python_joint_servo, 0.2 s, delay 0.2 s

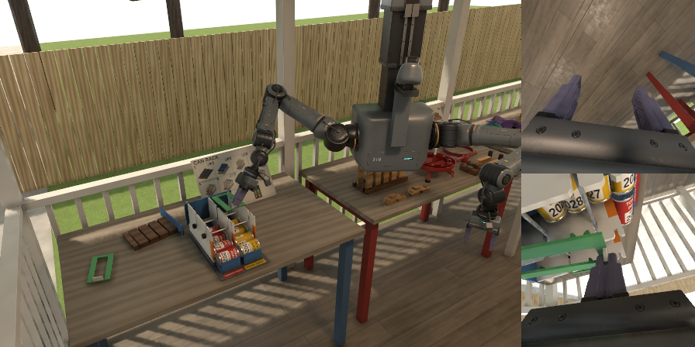R joints 47 133 -67 126 -42 -15 155, 260 -683 1053, 38 -48 -79, 86 50 12, 4. L joints 106 50 -113 117 -76 5 -56, 425 249 949, 0 -1 -100, -54 -84 0, 74. Torso joints 402. Base. Camera 1642 -523 1872, -89 -4 -44, -2 100 -4
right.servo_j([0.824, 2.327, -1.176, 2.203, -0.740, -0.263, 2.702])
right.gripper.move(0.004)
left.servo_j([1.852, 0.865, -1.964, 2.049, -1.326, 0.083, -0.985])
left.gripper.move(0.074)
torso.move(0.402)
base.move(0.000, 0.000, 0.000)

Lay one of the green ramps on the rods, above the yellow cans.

right.servo_j([0.826, 2.317, -1.191, 2.254, -0.730, -0.308, 2.718])
right.gripper.move(0.000)
